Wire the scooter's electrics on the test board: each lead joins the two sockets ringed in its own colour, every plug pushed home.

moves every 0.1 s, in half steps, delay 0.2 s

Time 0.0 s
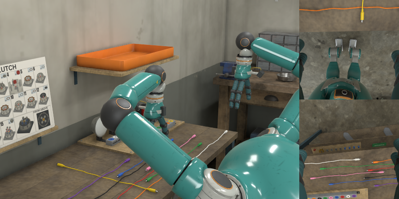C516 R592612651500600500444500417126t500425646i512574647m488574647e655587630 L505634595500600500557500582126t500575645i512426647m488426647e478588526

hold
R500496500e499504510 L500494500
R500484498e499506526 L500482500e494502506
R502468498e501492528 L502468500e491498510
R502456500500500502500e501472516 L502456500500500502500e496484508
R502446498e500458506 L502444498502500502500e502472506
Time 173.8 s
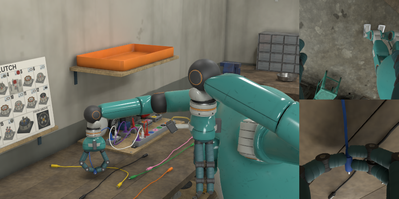C516 R446682638503599483598500519003t500488630i512507630m488509631e512623681 L530609478499600500500500600126t500575645i512426647m488426647e587577436

R539462476e513478523
R541460474498500498500
R537464478
R533468482
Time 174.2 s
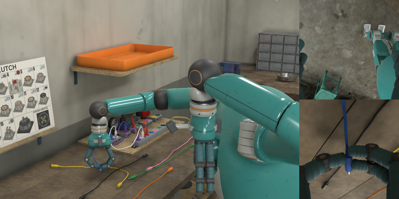C516 R455674633503598483598500519003t500488630i512507630m488509631e515619685 L531609478500600500500500600126t500575645i512426647m488426647e587577436

R529474483
R523480485
R513488491
hold
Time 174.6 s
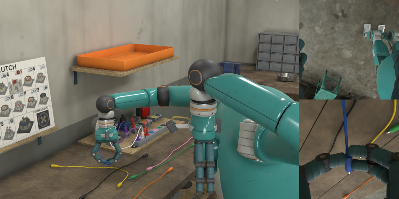C516 R461669630503598483598500519003t500488630i512507630m488509631e516617687 L530609478499600500500500600126t500575645i512426647m488426647e587577436

hold
hold
B499499499
B498496498
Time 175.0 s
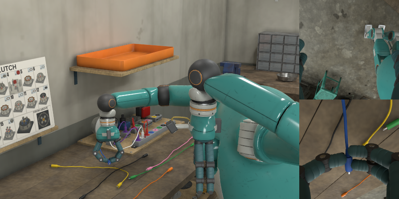C516 R461668630504598483598500519003t500488630i512507630m488509631e516617688 L530609478500600500500500600126t500575645i512426647m488426647e587577436

B496491495
B495487492
B493483490
B491479488
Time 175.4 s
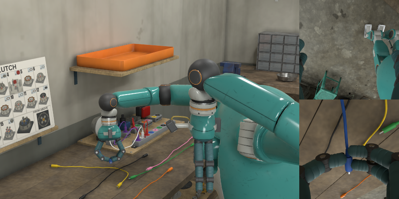C516 R464668635504598483598500518003t500488630i512507630m488509631e519617692 L531609482500600500501500600126t500575645i512426647m488426647e586577440

B489475486
B487472484
B486470482
B486468481
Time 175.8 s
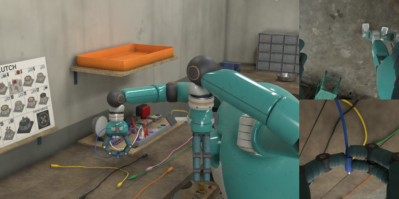C516 R471668651503598483599500513003t500488630i512507630m488509631e529617705 L531609495500600500505500600126t500575645i512426647m488426647e585577451

B485466480
B484464479
B483463478
R502500502 B483464479
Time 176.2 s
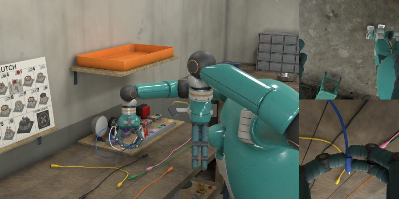C516 R483668673502598483600499507003t500488630i512507630m488509631e545617724 L533609514500600500512500599126t500575645i512426647m488426647e585577466

B484464479
B484465479
B485466480
B486468481
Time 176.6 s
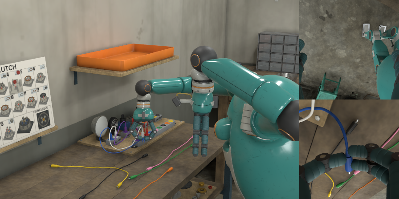C516 R498668696500598482600500501003t500488630i512507630m488509631e562617742 L537609534500600500518500598126t500575645i512426647m488426647e585577483

B487470483
B487473484
B489476486
B491479488
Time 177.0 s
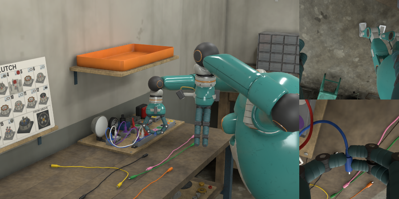C516 R511668714500598482600500495003t500488630i512507630m488509631e578617757 L542609550500600500523500597126t500575645i512426647m488426647e586577496

B493483490
B495488492
B496492495
B498496498
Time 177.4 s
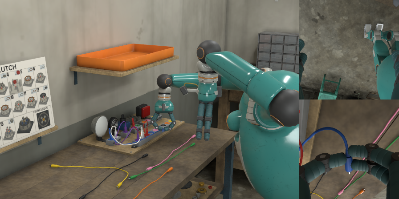C516 R519668724499598482600500492003t500488630i512507630m488509631e587617765 L544609560499600500527500596126t500575645i512426647m488426647e587577504

hold
hold
hold
hold
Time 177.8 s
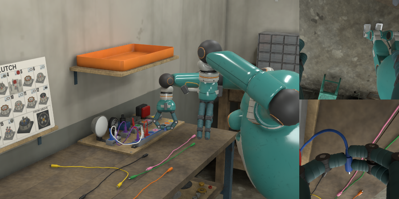C516 R520668725499598482600500491003t500488630i512507630m488509631e588617766 L545609561500600500527500596126t500575645i512426647m488426647e587577505

hold
R491488512508492498500
R483478521520482499500
R483480521530472502500
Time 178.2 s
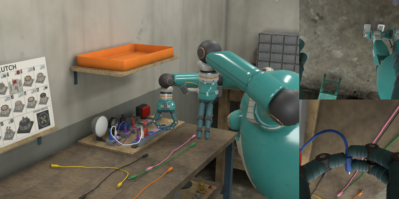C516 R519667726500599485600499494003t500488630i512507630m488509631e587616765 L545609561500600500527500596126t500575645i512426647m488426647e587577505

R487490515538464502500
R489492513542462504500
R491492512542462508500
R491494514541462512500
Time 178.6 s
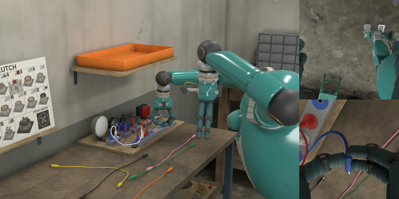C516 R516664731498599511598500519003t500488630i512507630m488509631e581612762 L545609561500600500527500596126t500575645i512426647m488426647e587577505

R491496514541462514500
R491496514541464518500e504478504
R491498514541464522500e510472509
R491498516539464524500
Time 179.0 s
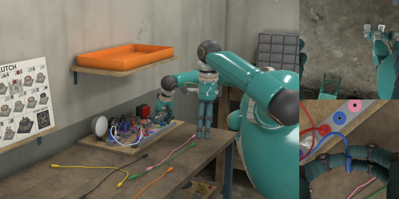C516 R513663735480590539589500545003t500488630i512507630m488509631e580609762 L545609561500600500527500596126t500575645i512426647m488426647e587577505

R493500516535464524500
R493500518535464528500
R493500518530462532500
R493502516528460532500
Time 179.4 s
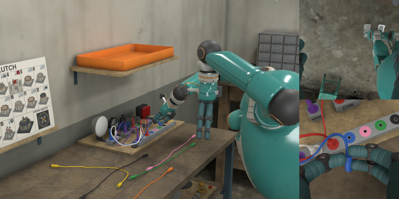C516 R511662739451570553573500568003t500488630i512506630m488509631e585607765 L545609561500600500527500596126t500575645i512426647m488426647e587577505

R491500516524460531500
R491502516520458533500
R493502516516456533500t500518487i500486491m500484490
R493502518514456531500t500519486i500484490m500483489
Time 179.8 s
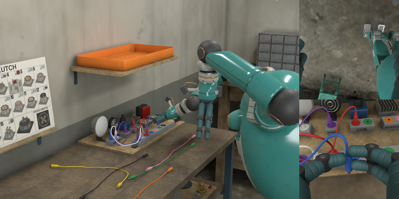C516 R508662742422544544549500587003t500488630i512506630m488509631e597609771 L545609561500600500527500596126t500575645i512426647m488426647e587577505

R491502518511456529500t500518487i500486491m500484490
R491502516507462524500t500519486i500484490m500483489
R489504515505470520500t500518487i500486491m500484490
R479508517501480512500t500516489i500487492m500486491
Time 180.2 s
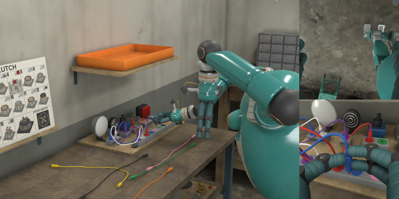C516 R506662745405523519520500598003t500488630i512506630m488509631e610609775 L545609561500600500527500596126t500575645i512426647m488426647e587577505

R471510519500490506500
R479506511
R494502504
hold
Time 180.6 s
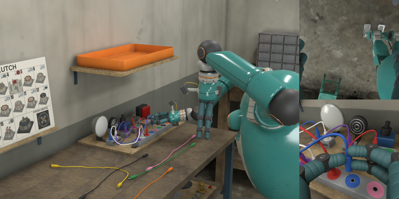C516 R501663748402517510510500599003t500488630i512506630m488509631e610611775 L545609561500600500527500596126t500575645i512426647m488426647e587577505

hold
R498508504502500506500
R498518504503500512500
R502522502503500510500
R504520502504500506500
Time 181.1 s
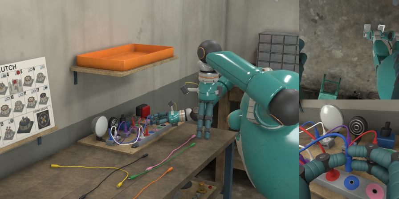C516 R501664749401514510510500599003t500488630i512506630m488509631e610614775 L545609561500600500527500596126t500575645i512426647m488426647e587577505

R502518502502500504500
R500516500
R498512500
R498510500
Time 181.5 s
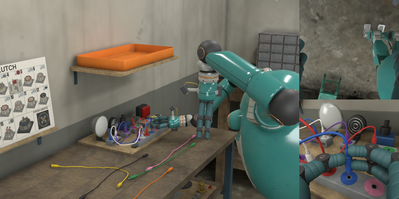C516 R501669749401509510510499599003t500488630i512506630m488509631e610618774 L545609561500600500527500596126t500575645i512426647m488426647e587577505

R500508500
R502508500
R502508500
R504510500
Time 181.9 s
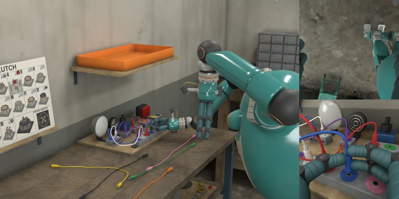C516 R501670749401509510510499599003t500488630i512506630m488509631e609620773 L545609561500600500527500596126t500575645i512426647m488426647e587577505

R504516500t500518487i500485491m500484490
R504524500t500520485i500484489m500483488
R506528498t500522483i500482488m500481487
R506532498
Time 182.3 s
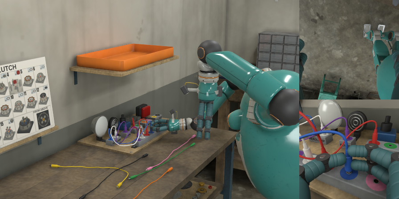C516 R501672749401507510510498599003t500488630i512506631m488509631e609621773 L545609561499600500527500596126t500575645i512426647m488426647e587577505

R506532500
hold
hold
R504516500
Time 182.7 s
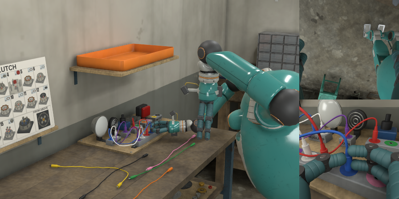C516 R501673749401506511510498599003t500488630i512506631m488509631e609622773 L545609560500600500527500596126t500575645i512426647m488426647e587577505

R504508500
R504502500
R502498500
R502496500
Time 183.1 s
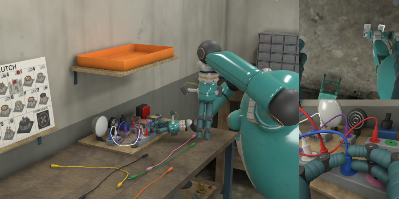C516 R501673749401508510510499599003t500488630i512506631m488509632e609622773 L545609561500600500527500596126t500575645i512426647m488426647e587577505

hold
hold
R502498500t500520485i500485489m500483488e496492502
Rt500509493i500496495m500494494
R504500500t500496498i500510499m500507498
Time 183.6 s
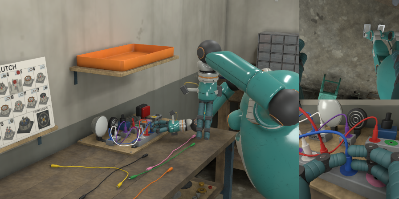C516 R501673749401509510510499599003t500488630i512506631m488509632e608621773 L545609561499600500527500596126t500575645i512426647m488426647e587577505

R510498501t500489501i500514500m500512499
R520492499t500488502i500515501m500513500
R528486497t500492501i500509501m500508501
R534482496t500498499i500503500m500502500
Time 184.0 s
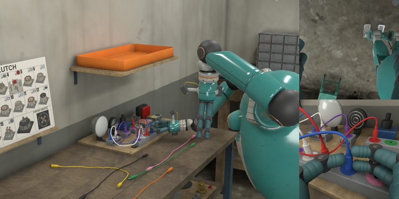C516 R502672749401508510510499599018t500482630i512516630m488517630e610619774 L545609561499600500527500596126t500575645i512426647m488426647e587577505

R536478494
R532478496
R526482497
R514490499
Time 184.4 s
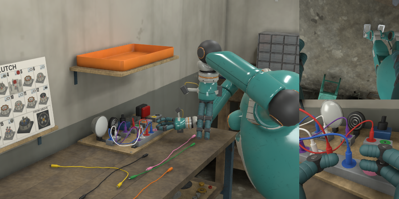C516 R510668748401509510510499599027t500477629i512522630m488521630e615615776 L545609561499600500527500596126t500575645i512426647m488426647e587577505

hold
hold
hold
hold
R522486497499492488500
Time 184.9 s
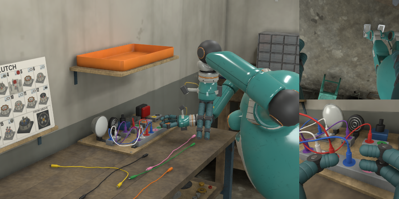C516 R513666748401509510510499599027t500477629i512522630m488521630e617613776 L545609561500600500527500596126t500575645i512426647m488426647e587577505

R544472496497482476500
R550470499500472464500
R546480498500466456500
R542488502503462452500
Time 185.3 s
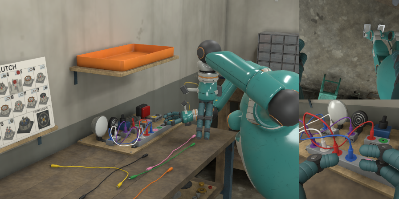C516 R520662747403525498497498600027t500477629i512522630m488521630e626599777 L545609561499600500527500596126t500575645i512426647m488426647e587577505

R540494506506462452500
R538498508510462456500
R534502506512464461500
R532506510514464461500
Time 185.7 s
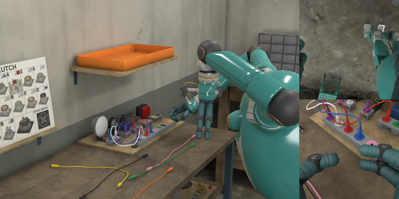C516 R529661747421556475469499595027t500477629i512522630m488521630e635585774 L545609561500600500527500596126t500575645i512426647m488426647e587577505

R533508512518460459500
R536508510522458459500
R538510510526460459500
R538512510532462460500
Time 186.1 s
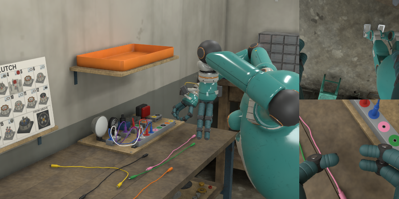C516 R537663749450580466442499582027t500477629i512522630m488521630e633585774 L545609561500600500527500596126t500575645i512426647m488426647e587577505

R538514510536464460500
R538516510538468462500
R538518510540472464500
R536520508540478468500
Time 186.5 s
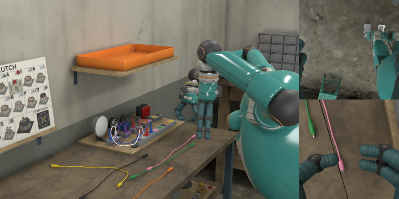C516 R546666752484597481422500563027t500477629i512522630m488521630e625588775 L545609561500600500527500596126t500575645i512426647m488426647e587577505

R534522506537482474500
R532526506533488480500
R530530504525494485500
R522524501515496491500
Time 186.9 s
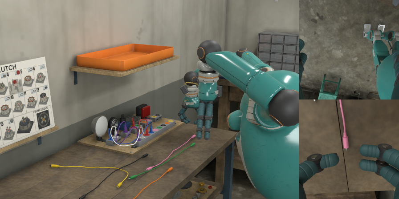C516 R554672754505600508414500552027t500477629i512522630m488521630e618592775 L545609561500600500527500596126t500575645i512426647m488426647e587577505

R510512501
hold
hold
R498504500
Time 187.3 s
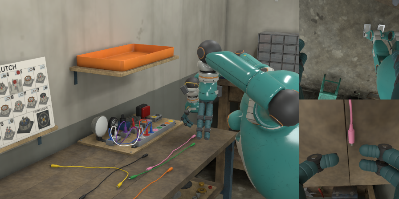C516 R557675754508599515414500550027t500477629i512522630m488521630e616593776 L545609561500600500527500596126t500575645i512426647m488426647e587577505

R492524496500502500500
R488542491500504498500
R484546491
R486542493
R494534496
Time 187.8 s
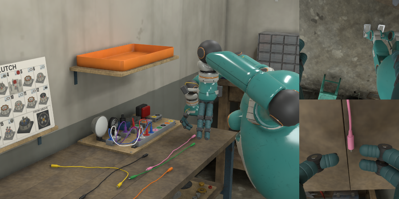C516 R555681753510598515414501552027t500477629i512522630m488521630e611598775 L545609561500600500527500596126t500575645i512426647m488426647e587577505

R498526498
R500520500
R500516500
hold
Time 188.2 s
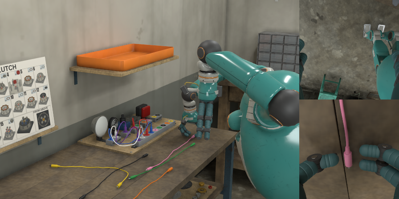C516 R553688752510598515415501552027t500477629i512522630m488521630e609602775 L545609561499600500527500596126t500575645i512426647m488426647e587577505

hold
R502504498i500501502
Ri500501503
Rt500506500i500498502m500496500
Ri500497502m500495500
Ri500497501
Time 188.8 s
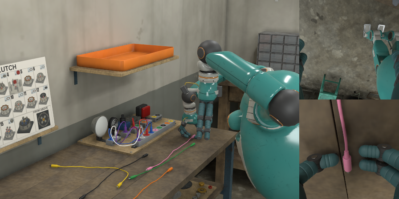C516 R553689753509598515415500552026t500478629i512521629m488521630e609602775 L545609561500600500527500596126t500575645i512426647m488426647e587577505

Rt500503500i500497501m500495500
Rt500502500i500497501m500495500
Rt500502500i500497502m500495500
Rt500503500i500497502m500495500
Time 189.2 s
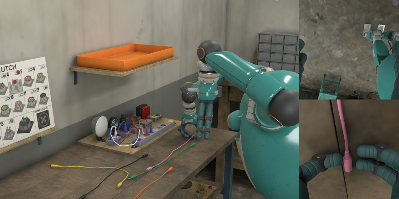C516 R553689752509599515415500552015t500484630i512517629m488515630e609602775 L545609561500600500527500596126t500575645i512426647m488426647e587577505

Rt500503500i500497502m500495500
Rt500504500i500497501m500495500
Rt500499500i500497502m500501500
Ri500497502m500501500
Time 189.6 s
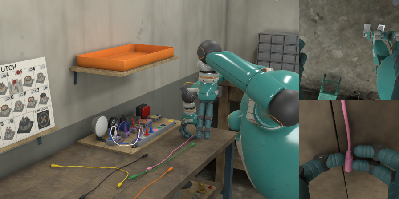C516 R553689752509599515415500552008t500486630i512514629m488510631e609602775 L545609561500600500527500596126t500575645i512426647m488426647e587577505

Ri500496501
Ri500496501
Ri500496501
Ri500496501
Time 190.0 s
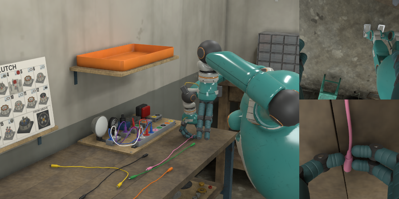C516 R553689752509599515415500552008t500485630i512510629m488511631e609602775 L545609561500600500527500596126t500575645i512426647m488426647e587577505

hold
Ri500499501
Rt500509495i500496498m500493496
Rt500517489i500490494m500487492
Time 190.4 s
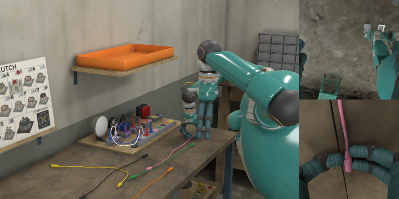C516 R553689752509599515415500552007t500485630i512507629m488511631e609602775 L545609561500600500527500596126t500575645i512426647m488426647e587577505

Rt500521485i500485491m500483489
Ri500485491
R502498500t500520485m500482489
R502492500i500485491
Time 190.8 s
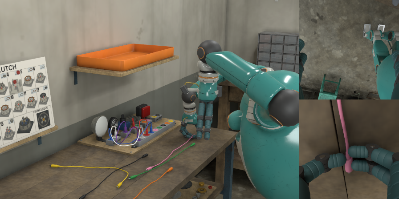C516 R553689752509598515415500552003t500488629i512506628m488510630e609602775 L545609561500600500527500596126t500575645i512426647m488426647e587577505

R500484500t500519486i500486492m500483490
R500478500t500516489i500488494m500485492
R500476500t500515490i500489494m500486492
R500474500
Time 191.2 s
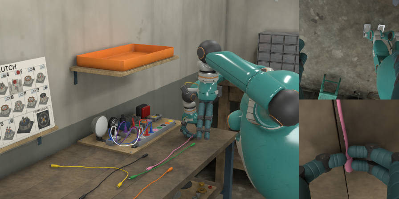C516 R553687752509598515415500552003t500488629i512506629m488510631e610600775 L545609561500600500527500596126t500575645i512426647m488426647e587577505

R500484500t500516489i500488493m500485491
hold
R500500500
hold
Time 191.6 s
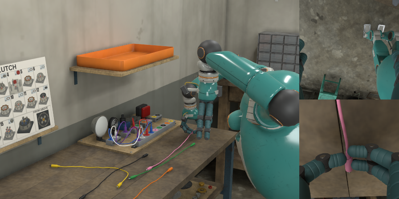C516 R554683752509598515415500552003t500488630i512506630m488510631e610599775 L545609561500600500527500596126t500575645i512426647m488426647e587577505

R498496500498502502500
R488478503492512506500
R476460507485522511500
R472460507479530519500
R472470507473538525500
